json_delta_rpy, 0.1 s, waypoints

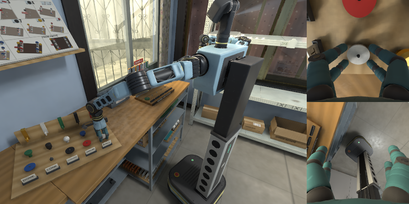R 347 -300 271, 0 0 -100, -68 -73 0, 112, tips 19 -66 131, 19 66 131, -19 66 131, -19 -66 131. L 354 638 26, -1 0 -100, 100 -10 0, 39, tips 18 28 131, 19 -27 131, -19 -27 131, -19 27 131. Base. Camera -354 846 676, 64 -56 -52, -66 -75 0

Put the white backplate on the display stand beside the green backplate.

{"right": {"position": {"x": 0.4, "y": 0.1, "z": 0.0}, "rotation": {"roll": 0.0, "pitch": -0.3, "yaw": -0.3}, "index": {"index_x": 0.0, "index_y": -0.1, "index_z": 0.0}, "middle": {"middle_x": 0.0, "middle_y": -0.1, "middle_z": 0.0}, "ring": {"ring_x": 0.0, "ring_y": 0.1, "ring_z": 0.0}}, "left": {"position": {"x": 0.9, "y": 0.3, "z": 0.6}, "rotation": {"roll": 0.2, "pitch": 0.1, "yaw": -0.5}, "grip": 0.29, "thumb": {"thumb_x": 0.0, "thumb_y": -5.0, "thumb_z": 0.0}, "index": {"index_x": 0.0, "index_y": 5.0, "index_z": 0.0}, "middle": {"middle_x": 0.0, "middle_y": 5.0, "middle_z": 0.0}, "ring": {"ring_x": 0.0, "ring_y": -4.0, "ring_z": 0.0}}, "base": {"forward": 0.0, "left": -0.8, "turn_left": 0.0}}
